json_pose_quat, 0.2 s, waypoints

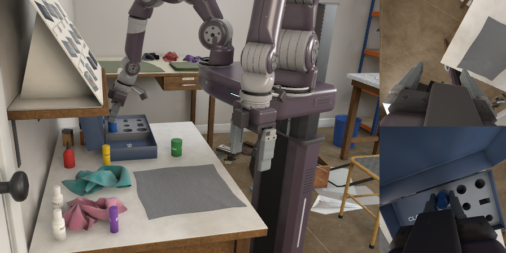R 361 -448 90, 32 -14 -94, -40 -92 0, 33. L 270 302 222, 0 0 -100, 1 -100 0, 94. Base. Camera 772 907 574, -46 -82 -35, -88 48 3
{"right": {"position": [0.361, -0.448, 0.090], "rotation": [0.038, 0.964, -0.200, 0.173], "gripper": 0.033}, "left": {"position": [0.270, 0.302, 0.222], "rotation": [0.000, -1.000, -0.004, -0.002], "gripper": 0.094}, "base": [0.000, 0.000, 0.000]}

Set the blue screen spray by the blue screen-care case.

{"right": {"position": [0.361, -0.448, 0.087], "rotation": [0.038, 0.964, -0.201, 0.173], "gripper": 0.029}}
